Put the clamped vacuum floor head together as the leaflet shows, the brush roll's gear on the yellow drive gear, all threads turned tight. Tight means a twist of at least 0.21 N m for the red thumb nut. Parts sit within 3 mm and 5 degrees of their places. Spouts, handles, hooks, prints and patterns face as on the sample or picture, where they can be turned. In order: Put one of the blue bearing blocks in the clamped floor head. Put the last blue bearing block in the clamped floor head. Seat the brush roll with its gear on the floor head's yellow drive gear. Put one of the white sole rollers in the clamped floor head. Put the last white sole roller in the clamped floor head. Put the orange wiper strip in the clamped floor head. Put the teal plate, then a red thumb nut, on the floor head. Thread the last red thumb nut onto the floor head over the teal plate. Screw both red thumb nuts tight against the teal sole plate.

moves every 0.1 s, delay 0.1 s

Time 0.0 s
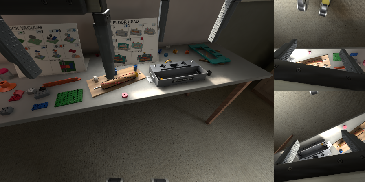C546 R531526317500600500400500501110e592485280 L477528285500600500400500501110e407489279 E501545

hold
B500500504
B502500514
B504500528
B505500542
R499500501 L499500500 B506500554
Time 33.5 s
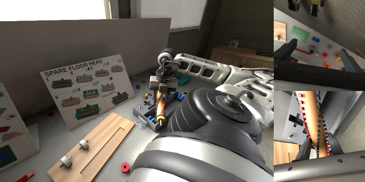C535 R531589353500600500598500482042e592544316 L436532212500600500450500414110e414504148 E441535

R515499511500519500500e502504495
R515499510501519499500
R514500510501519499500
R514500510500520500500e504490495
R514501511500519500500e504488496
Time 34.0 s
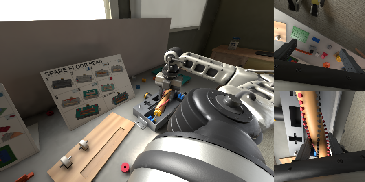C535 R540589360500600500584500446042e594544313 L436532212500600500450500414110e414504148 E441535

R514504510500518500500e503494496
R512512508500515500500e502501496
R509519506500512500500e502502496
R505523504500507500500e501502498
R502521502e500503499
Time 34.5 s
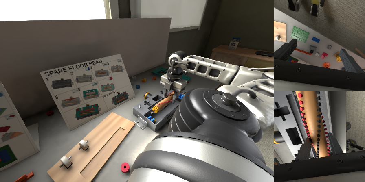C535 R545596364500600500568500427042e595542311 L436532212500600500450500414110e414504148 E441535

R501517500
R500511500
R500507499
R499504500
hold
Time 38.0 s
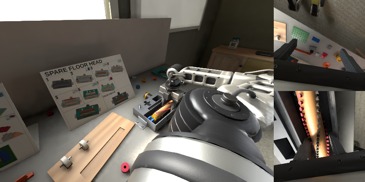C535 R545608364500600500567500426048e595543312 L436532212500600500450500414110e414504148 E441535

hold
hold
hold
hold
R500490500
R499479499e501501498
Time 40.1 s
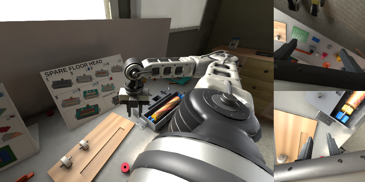C535 R498592333501600500600499499034e569537340 L436532212500600500450500414110e414504148 E441535

R461500475499480501500
R460500475499480501500
R460500475500481501500
R460500475500481500500e443493509
R461500475500480500500e444491504
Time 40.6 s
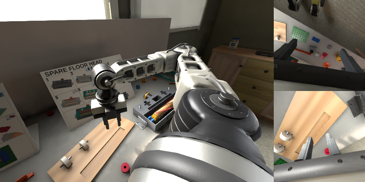C535 R477592319500600500594500535034e541534351 L436532212500600500450500414110e414504148 E441535

R460499475500480500500
R460500475500480501500
R460500475499480501500
R461501475499480500500
R463501476500481500500
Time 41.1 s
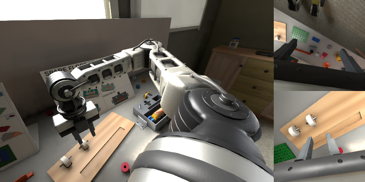C535 R456592306500600500575500567034e512530350 L436531212500600500450500414110e414504148 E441535

R465504478500483501500
R473510483500487501500
R481515488500491500500
R490515494500495500500
R496512498
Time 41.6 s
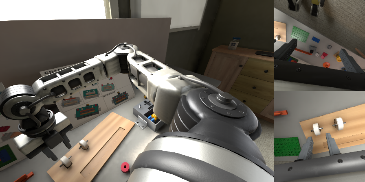C535 R440595296501600500553499585034e493532343 L436531212500600500450500414110e414504148 E441535

R500506500
hold
hold
R500500500
R500501500
R500505500
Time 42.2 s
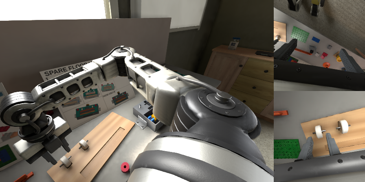C535 R439599295500600500552500585034e492534343 L436531212500600500450500414110e414504148 E441535

R500510500500499501500
R500516500
R500518500e497505498
R499515500
R499509500
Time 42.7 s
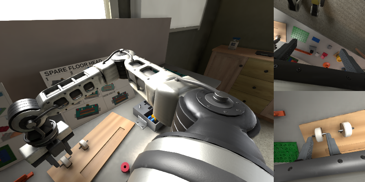C535 R439605295500600500551500586034e492536343 L436531212500600500450500414110e414504148 E441535

R500505500
hold
hold
R500499500500500500479
hold
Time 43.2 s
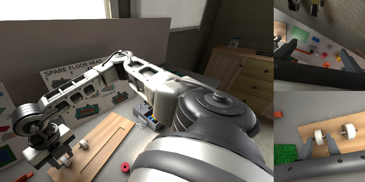C535 R439607295500600500551500586034e491537342 L436531212500600500450500414110e414504148 E441535

hold
hold
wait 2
R500490500
R500479500
R501468501
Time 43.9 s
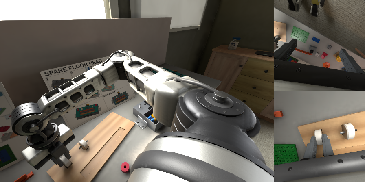C535 R439606295500600500551500586016e491536342 L436531212500600500450500414110e414504148 E441535

R505462504
R515461514500502500500
R527467524500503500500
R536479532500504499500
R539490535500504499500
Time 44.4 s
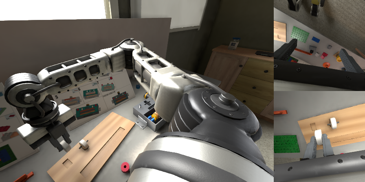C535 R445587301499600500553500585016e501528347 L436531212500600500450500414110e414504148 E441535

R540497537500504500500
R541500537500504500500e560503508
R542500537500504499500e560504503
R541500537500504499500e559507498
R541500538500505500500e558508492
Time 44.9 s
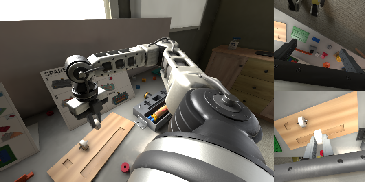C535 R466585320499600500560500580016e531530352 L436532212500600500450500414110e414504148 E441535

R541501538500505500500
R541500537500504499500
R541500537500504499500
R541500537500504499500
R541500537500505500500
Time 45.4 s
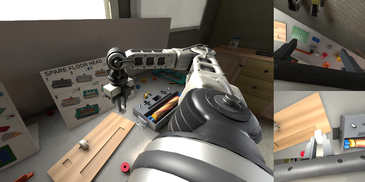C535 R488585340499600499566501575016e560535346 L436532212500600500450500414110e414504148 E441535

R541500537500505500500
R541500537501504500500
R538503535501504499500
R533508531500504499500e514506487
R524514523
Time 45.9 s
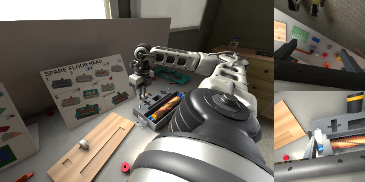C535 R509585359499600499572501570016e577538335 L436532212500600500450500414110e414504148 E441535

R516517514500501500500
R508516507
R503512503
R500507500
R500504499
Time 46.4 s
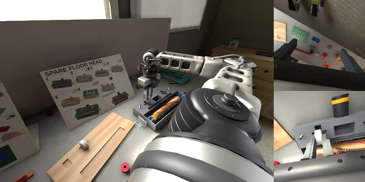C535 R517593367500600499573501568016e580539332 L436532212500600500450500414110e414504148 E441535

hold
hold
R499500500
hold
hold
R500501500501501500500
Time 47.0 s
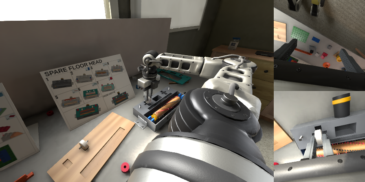C535 R517594367500600499573501568016e580539332 L436532212500600500450500414110e414504148 E441535

R499502500
R500504500
R500505501
R500505501
R499505500
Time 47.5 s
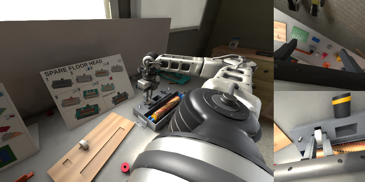C535 R517596367500600500574500567016e580539332 L436532212500600500450500414110e414504148 E441535

R500505500
R500505500
R500505500
R500505500
R500505500
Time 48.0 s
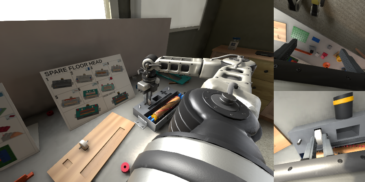C535 R517599367500600500574500567016e580539332 L436532212500600500450500414110e414504148 E441535

R500505500
R500506500
R500505500
R500503500
hold
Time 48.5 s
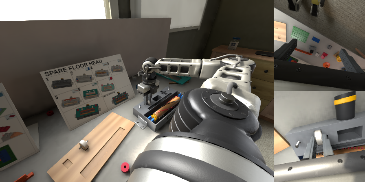C535 R517601367500600500574500567016e580539332 L436532212500600500450500414110e414504148 E441535

hold
R500501500500500500513
hold
hold
hold
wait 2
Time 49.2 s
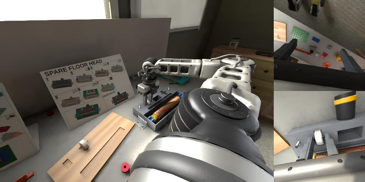C535 R517602367500600500574500567029e580538332 L436532212500600500450500414110e414504148 E441535

R500490500
R498480499
R490477492500499500500
R480479483500497500500e492502507
R469486475500496500500e485501513
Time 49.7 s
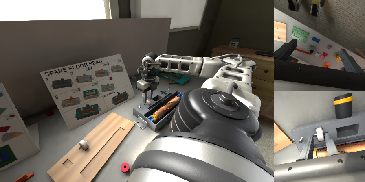C535 R515595366499600500574500568029e579538332 L436532212500600500450500414110e414504148 E441535

R462493469500496500505
R459498466499495499500
R458500466499495500500
R458501466500495500500
R458501466500495500500
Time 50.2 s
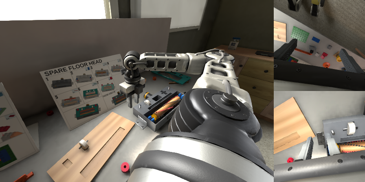C535 R496591350500600500568500573034e567536342 L436531212500600500450500414110e414504148 E441535

R458500466500495500500
R459500466500495500500e453491516
R459500466499495501500e450491513
R458500466499495501500e446492509
R458501466500496500500e445493506
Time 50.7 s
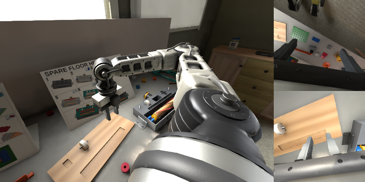C535 R474592331500600500561500579034e543533351 L436532212500600500450500414110e414504148 E441535

R459501467500496500500e444494501
R462503469500495500500e448496497
R466506472500496501500
R475512479500497501500
R483515487
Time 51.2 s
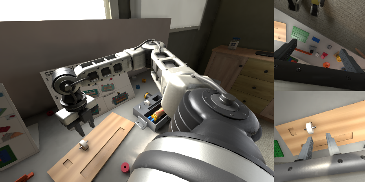C535 R452594313500600500554499584034e511531350 L436532212500600500450500414110e414504148 E441535

R492514494499499500500
R498510498
R500505500
R500502501
hold
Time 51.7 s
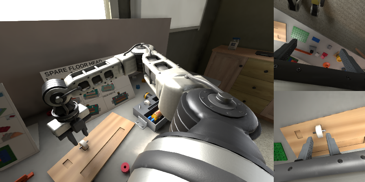C535 R449599311500600500553500585034e508533350 L436532212500600500450500414110e414504148 E441535

hold
R500505500
R500510500501500501500
R500516500
R500518500
